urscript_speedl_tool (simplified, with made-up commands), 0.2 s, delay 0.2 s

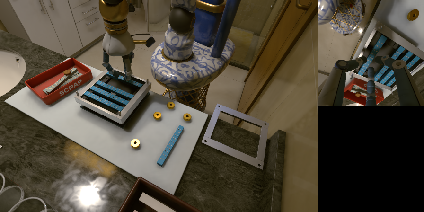R -103 387 458, 0 100 0, -47 -1 -88, 24, tips 0 -20 147, 18 10 146, -17 10 147. Camera 481, 3 77 64, 100 -4 0

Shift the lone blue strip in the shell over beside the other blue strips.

speedl(in_tool([0.000, 0.000, 0.031, 0.00, 0.00, 0.00]), a=5)
rq_move(211)
set_thumb([0.000, 0.000, 0.000])
set_index([0.000, 0.000, 0.000])
set_middle([0.000, 0.000, 0.000])
